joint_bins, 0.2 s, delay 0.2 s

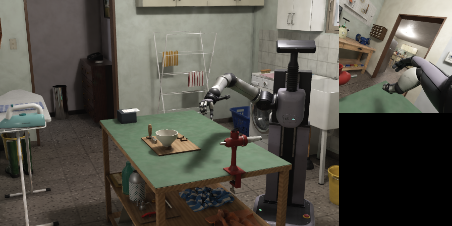R joints 148 50 17 74 -83 -6 58, 673 -391 254, 67 22 -71, 72 -42 55, 46, tips 13 10 105, 20 69 105, 5 69 105, -9 34 55. Torso joints 633. Base. Camera 2591 17 784, -92 -29 -26, -30 95 -1

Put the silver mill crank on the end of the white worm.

134 151 121 116 79 97 83 145 128 128 128 128 128 128 128 128 128 128 128 128 127 128 128 128
